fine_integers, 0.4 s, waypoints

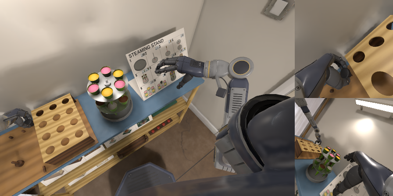R 410 -229 313, 35 45 -82, 50 65 57, 96, tips 15 -12 123, 21 106 124, 4 106 125, -13 107 122, -28 104 102. L 574 466 68, 0 0 -100, -99 -13 0, 30, tips 15 -23 125, 24 -67 126, 6 -69 126, -10 -40 61, -21 -40 55. Base. Camera 99 -23 734, 51 -19 -84, -34 -94 0
41000,-22937,31341,9133,26734,8408,9600,1494,-1204,12306,2110,10566,12424,396,10634,12532,-1254,10670,12162,-2815,10437,10222,57409,46591,6813,-23624,20686,69,2969,1507,-2313,12469,2424,-6698,12563,645,-6865,12552,-973,-3987,6088,-2077,-3973,5463,0,0,0

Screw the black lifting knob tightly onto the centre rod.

40950,-22957,31345,9134,26727,8423,9600,1492,-1200,12307,2112,10562,12425,393,10631,12533,-1256,10666,12164,-2816,10434,10224,57198,43848,15882,-23625,20710,70,1522,1707,-4113,11969,2288,-5750,12336,616,-5901,12248,-973,-4087,5787,-2077,-3973,5263,-3,-2,0
